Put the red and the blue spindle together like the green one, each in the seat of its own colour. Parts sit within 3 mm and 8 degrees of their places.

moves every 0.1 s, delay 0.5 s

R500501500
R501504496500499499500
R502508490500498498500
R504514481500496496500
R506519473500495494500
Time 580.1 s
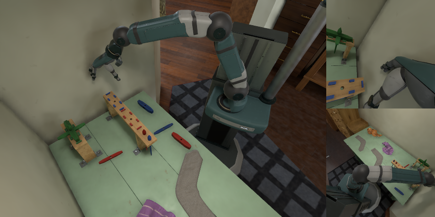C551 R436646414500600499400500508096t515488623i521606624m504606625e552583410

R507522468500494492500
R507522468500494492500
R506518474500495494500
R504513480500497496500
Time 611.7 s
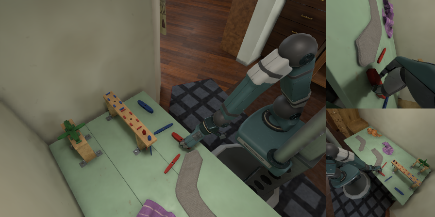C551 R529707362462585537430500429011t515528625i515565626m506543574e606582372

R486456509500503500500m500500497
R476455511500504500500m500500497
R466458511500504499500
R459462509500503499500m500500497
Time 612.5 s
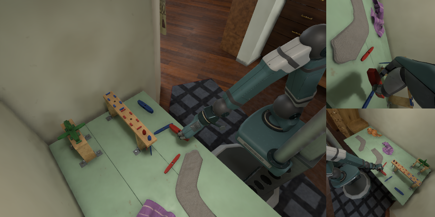C551 R524688365463585538427500431009t515530624i516564625m506544568e620576376

R449474501500501500500m500501498
R448477500500501500500
R449481499
R454487498
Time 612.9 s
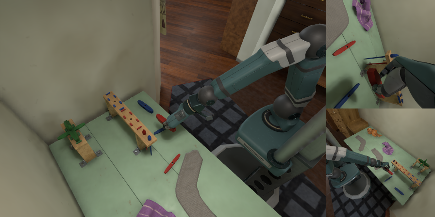C551 R506672368466585540424500434009t515530624i516564625m507544565e617577376

R464494498
R478504498
R491509499
R497506499
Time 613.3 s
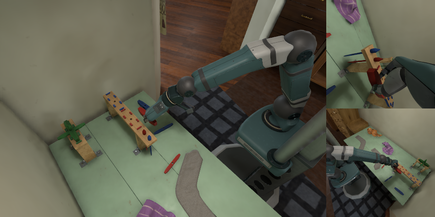C551 R485661368467586540423501436009t515530624i516564625m507544563e604582376

hold
hold
hold
hold
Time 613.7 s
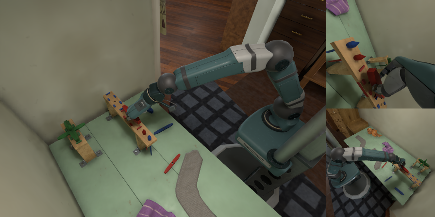C551 R470659368468586540423501436009t515530624i516564625m507545563e593589375

R501502500499501502500
R501503500498502502500
R501506500
R500509500
R500511500
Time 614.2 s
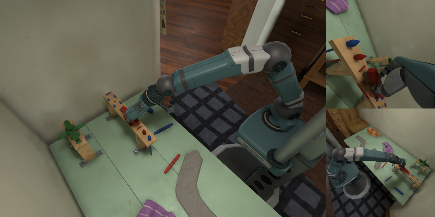C551 R469660368467585540423500436009t515530624i516564625m507545563e592590375

R500509500
R500506500
Rt502511497
hold
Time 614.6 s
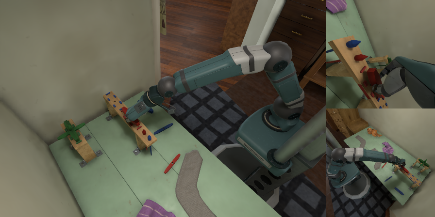C551 R470661368466585539422498437009t515530624i516564625m507545563e592590375

hold
hold
Rt501506499i500494499
R501500500t499500500i500499500
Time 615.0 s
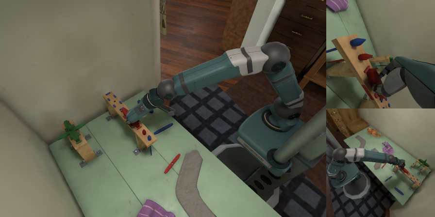C551 R469664367466585539422498437009t515530624i516564625m507545563e591590375

Rt500498500i500502500
Rt500496500i501504500
Rt500494500i500507500m500499503
Rm500499506
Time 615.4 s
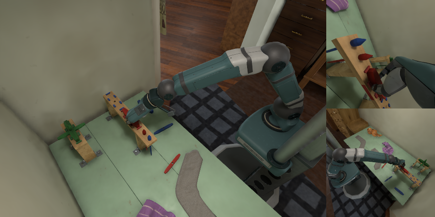C551 R469664367466585539422498437009t516530624i516564625m507545563e591590375

hold
Rm500500506
R500499501t500496500i500504500m500500506
R500491501t500493500i500506500
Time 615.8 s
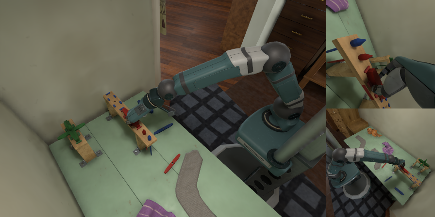C551 R470664367466585539422498437014t516526625i516567626m507545563e591590375

R500483502m500500503
R503480508501500502500
R505483518502500503500t500499500
R509493532504501504500
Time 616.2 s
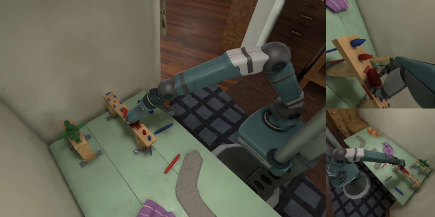C551 R470664367466585539422498437020t515522625i516572626m507543570e591590375

R511505543506501506500
R512517547508501506500
R512526546508501506500
R510532544508501506500
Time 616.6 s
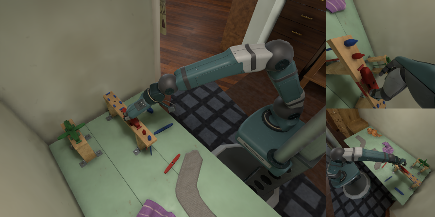C551 R470657370465584540422497437029t515516625i516578626m507543574e593589375

R509537543508502506500
R508540539508501505500
R508542536508501505500
R507544534508501505500
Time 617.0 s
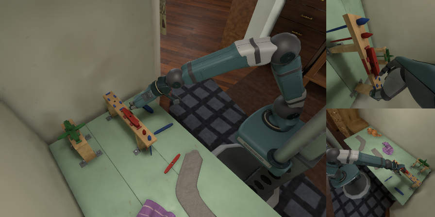C551 R474660386459577548421497438029t515516625i516578626m507543574e598585379

R506545531508501504500
R505545527507501503500
R504543522506501503500
R503534515504501502500
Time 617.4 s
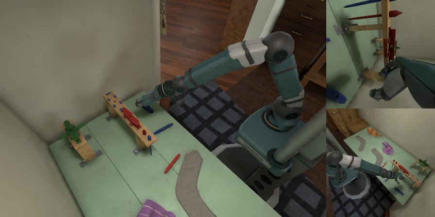C551 R478674403454568557420497440029t515516625i516578626m507543574e596587384

R502524509503500501500
R501512503
hold
R500501500
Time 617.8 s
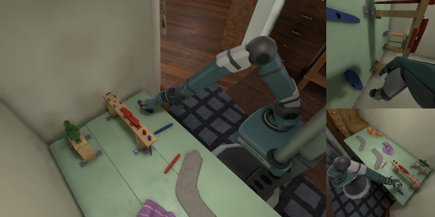C551 R480692415452559565420499441029t515516625i516578626m507543574e588593389

hold
hold
R500509500t500506500i500494500
R500517500
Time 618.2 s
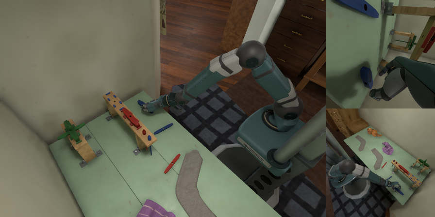C551 R481700418451556567420500441029t515516625i516578626m507543574e582599391

R500520500t500506500i500494500
R500517500t500505500i500493500
R501510500t500505500i500494500
R500505500t500505500i500493500
Rt500505500i500493500
Rt500505500i500493500
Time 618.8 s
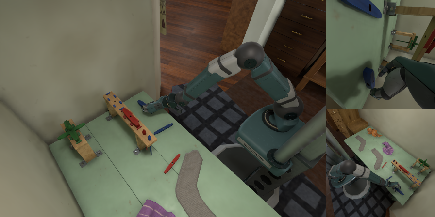C551 R481703418451556567420500441023t515520625i516573626m507543574e581601391

Rt500501499i500497499
Rt500506498i501493497
R500501500499500500500t500511497i501489496m500500497
R500500500497502498500t501514496i502488496
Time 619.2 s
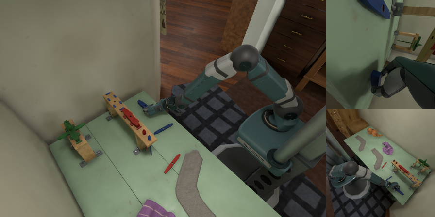C551 R481707418451556567420500441014t516525625i516566626m507543574e578603392

R500499501494503496500t501513497m500500497
R499499501491505494500m500500497
R498499501488507492500m500500497
R498498501486508491500m500500497
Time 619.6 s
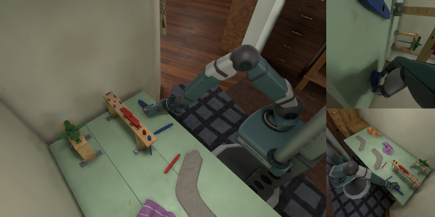C551 R480707418451556567420500441012t515526624i516563626m507543574e578604392

R498498502486509491500
R498499502486510492500m500500497
R498500502486511494500
R499500501489509495500
